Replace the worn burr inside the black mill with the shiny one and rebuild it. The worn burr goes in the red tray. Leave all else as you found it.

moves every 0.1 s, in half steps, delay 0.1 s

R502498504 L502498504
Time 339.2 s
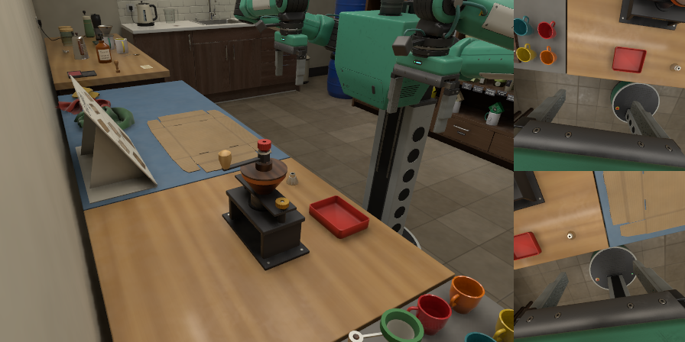C529 R525571518499600500457499590110e496527606 L580565419501600501457500590110e668536432

B502503501
B506510503
B511520506
B516530508
B521540511
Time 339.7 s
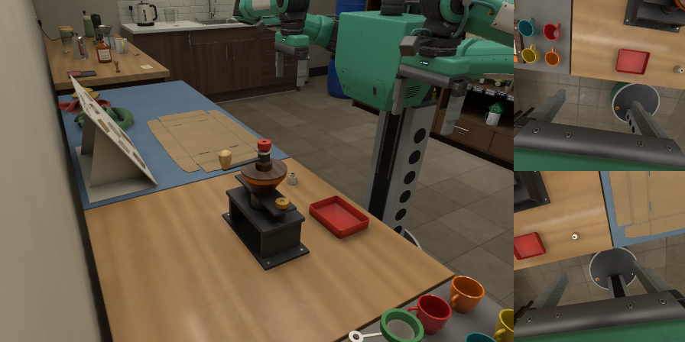C529 R526571508499600500455500590110e495527594 L582565410501600500455500590110e670536424

B525546513
B528552515
L502496504 B530556516
B531557516
B531557517
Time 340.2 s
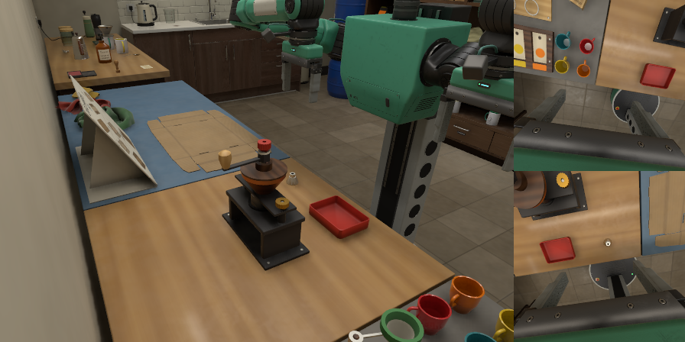C529 R530571469499600500450499587110e494527555 L592566374501600501450500587110e679536394

B529555516
B527552515
B525546513
B521538511
R499498507 B517530509
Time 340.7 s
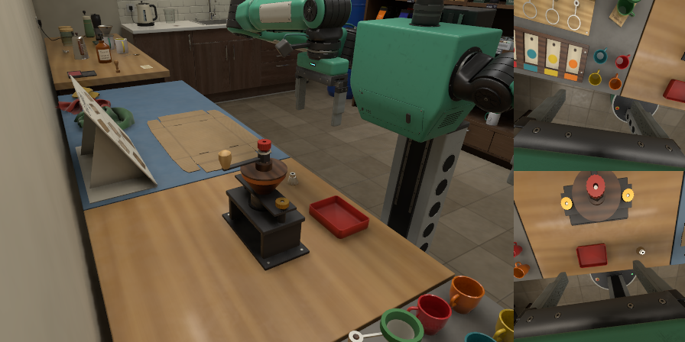C529 R536571433499600501446499584110e495527518 L602566342500600501446499584110e688536367

B511521506
B506511503
hold
hold
hold
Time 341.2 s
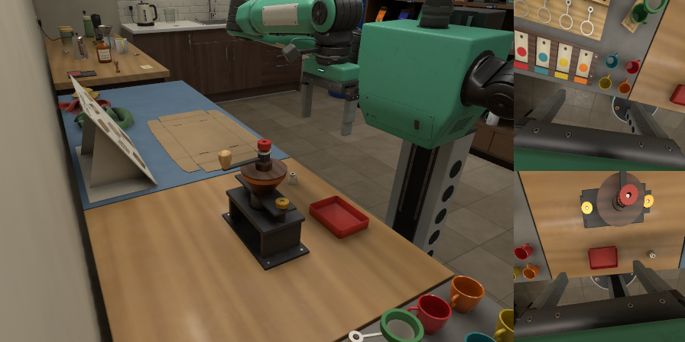C529 R537571427499600500445499583110e495527510 L605565336501600501445500583110e690536361

hold
hold
hold
hold
hold
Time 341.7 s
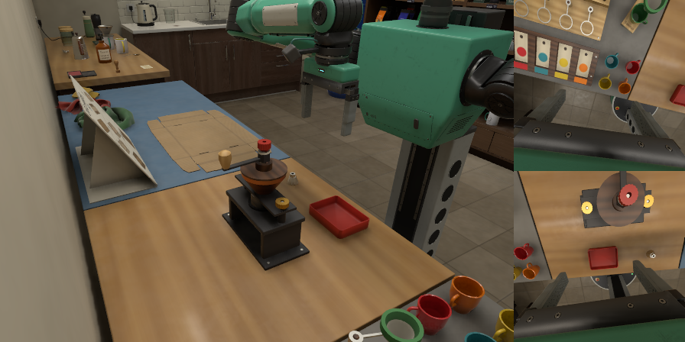C529 R537571426499600501445499583110e495527509 L605566335501600501445500583110e690536361

hold
R497498508 L498498505500502500460
R478498526 L480500521500518500460e483492494
R456498552 L457500543500536500460e470484490
R433496579 L433500568498554501460e455466490
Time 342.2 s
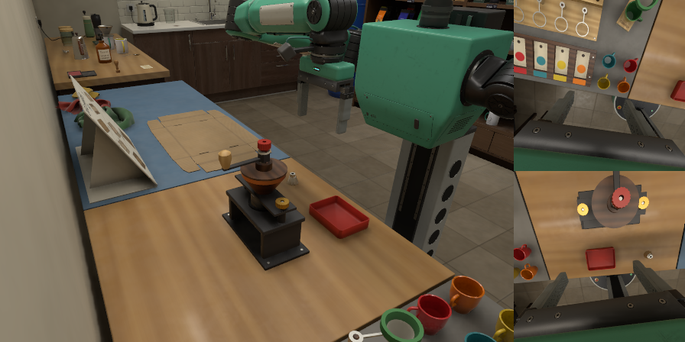C529 R532571431499600500445499583110e492527516 L600566339501600501457499590064e687535360

R418496596 L416502581498566501500
R412496603 L412504587500572500500
R414496602 L412504585500574500500
R415496599e480514612 L413504583500574500500e416452495
R415496599500500500500e488514613 L413506585500574500500e409450500
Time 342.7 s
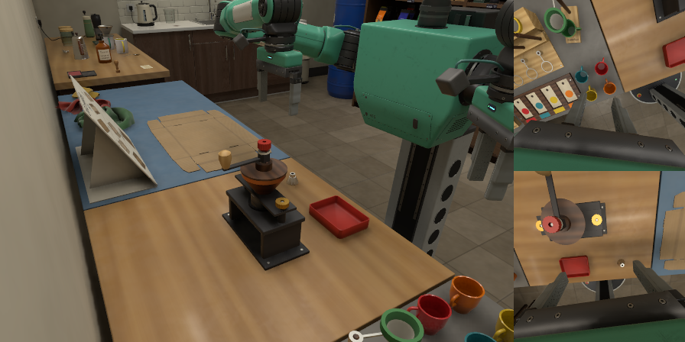C529 R509570457500600500445500583110e483532546 L576568361501600500522500598042e669522358

R413496600e495518610 L412504585501574502500e405454504
R416496597e500522601 L412502585501574502500
R429496585e505516587 L410504586501574502500
R448498562 L411504584501572502500
R471498535 L413504583500574500500
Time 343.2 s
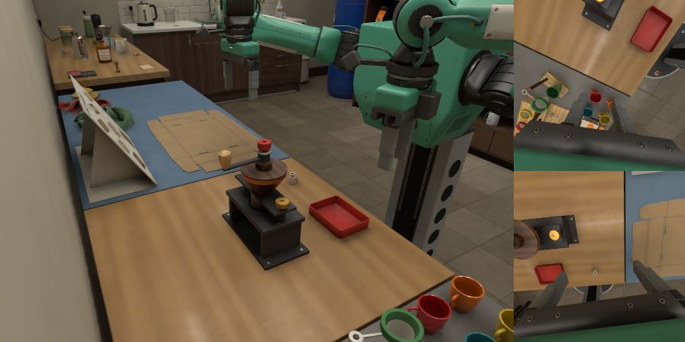C529 R488569481500600499445501583110e483536572 L552569384501600500580500560042e642512360

L415506582500572500500e389490524
L415506582501572502500e391494529
L413504583501574502500e391500534
L413504583501574502500e390506538
L413504583501572502500e392512544
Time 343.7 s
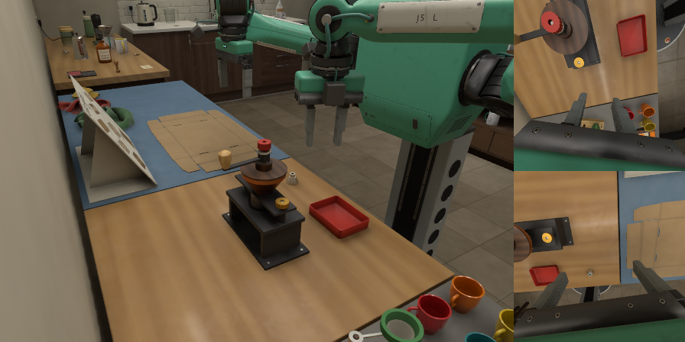C529 R487569482500600500445500583110e484536573 L527571406501600500600499495042e612511368

L413504583501574502500e393516550
L418504579501570502500e401520553
L431504569501560502500e416520549
L451502550499544503500e440516539
L476498525499524503500
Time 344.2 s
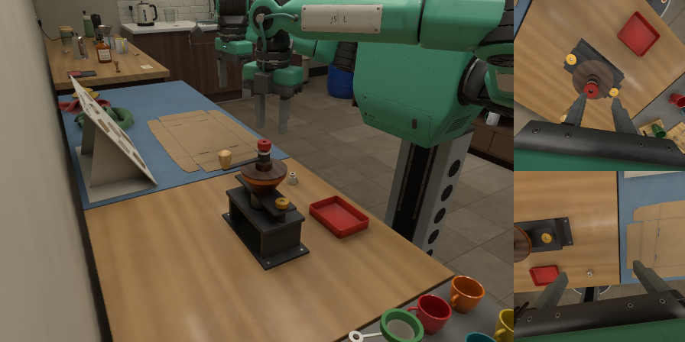C529 R486570482500600500445500583110e484536573 L507573426500600500580500440042e589515381

L495498504
L503498497
hold
hold
L503498501500500500500
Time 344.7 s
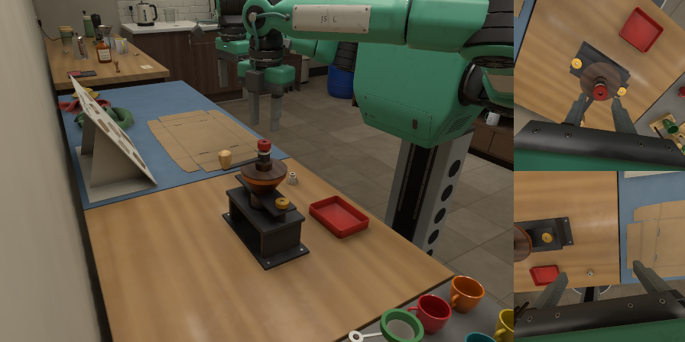C529 R487569482500600500445500583110e484536573 L505573427500600500578500438042e588515382

L504498500
R504496500 L506496500
hold
hold
hold
L503528497
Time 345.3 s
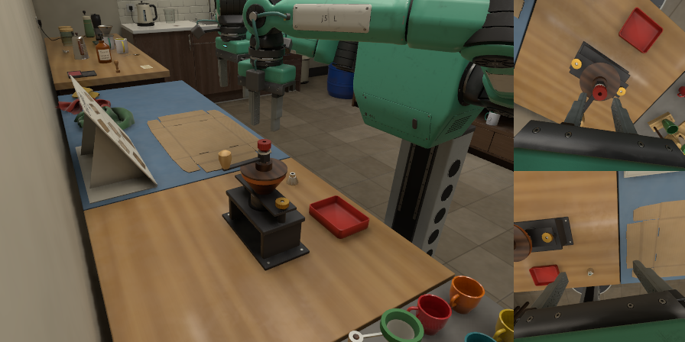C529 R487569482500600500445500583110e484536573 L506572427500600500578500438042e588515382

L505556496
L505556496e493526492
L503538497e494516496
L504518500e495510498
L504508500500500500460
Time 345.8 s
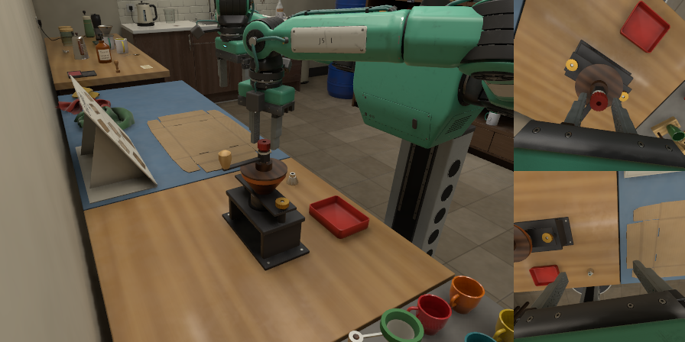C529 R487569482500600500445500583110e484536573 L506584426500600500578500438042e587520380

L502502499500500500460
L502500499500500500470
hold
L504500498500492500500
L504500498500452500500
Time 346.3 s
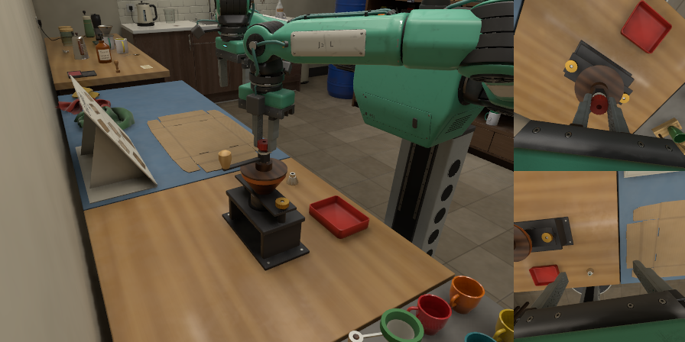C529 R487569482500600500445500583110e484536573 L506584426500600500579500438027e587520380

L504500498500408500500e500482511
L504500498500386500500
L504500498500380500500e502474514
L506500498501380502500e502470516
L506500498501382502500
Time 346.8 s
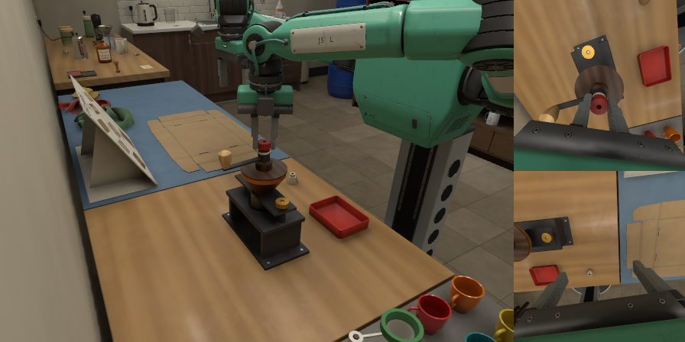C529 R486569482500600500445500583110e484536573 L506584426500600500598500522027e587513384

L507500497501384502500e500472517
L508500499501382502500e502468521
L508500499501384502500e500470522
L511500500501382502500e501470523
L511500500500382500500e500468526
